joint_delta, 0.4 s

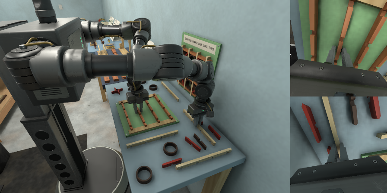R joints 91 8 -124 52 -62 21 40, 665 -189 19, 0 0 -100, -98 -18 0, 9. L joints 93 -10 -114 105 -66 -3 123, 385 -38 29, 0 0 -100, 98 17 0, 20. Torso joints 719. Base. Camera 335 -702 563, 11 83 -55, 99 -16 -3

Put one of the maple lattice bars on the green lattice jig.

R544519521561472495501491 L521505520516488518512500 B500500500
